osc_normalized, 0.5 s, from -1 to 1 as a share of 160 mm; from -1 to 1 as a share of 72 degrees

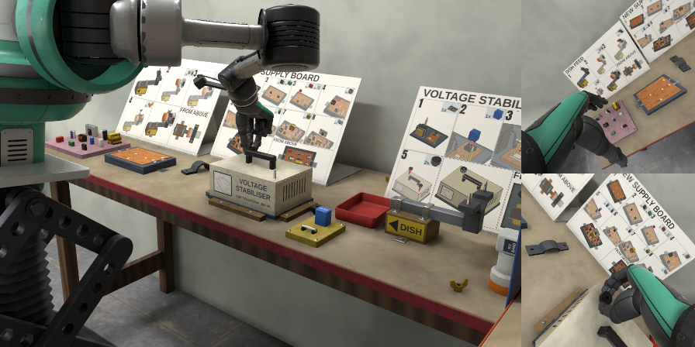R 552 -85 833, 0 -1 -100, 96 29 0, 18, tips 16 31 124, 24 63 125, 6 64 125, -9 40 59, -21 40 54. L 389 452 982, 0 0 -100, -100 0 0, 96, tips 15 12 123, 21 -106 124, 4 -106 125, -13 -107 122, -28 -104 102. Base. Camera -419 -914 1192, 73 60 -32, 64 -77 1

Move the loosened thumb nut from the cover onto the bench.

[-0.003, -0.007, 0.000, -0.005, 0.000, 0.532, 0.93, -0.002, -0.006, 0.000, 0.000, 0.000, 0.000, 0.000, 0.000, 0.000, -0.005, 0.008, -0.015, -0.002, 0.008, -0.012, 0.000, 0.000, 0.000, 0.000, 0.000, 0.000, -1.00, 0.000, 0.000, 0.000, 0.000, 0.000, 0.000, 0.000, 0.000, 0.000, 0.000, 0.000, 0.000, 0.000, 0.000, 0.000, 0.000, 0.000, 0.000]
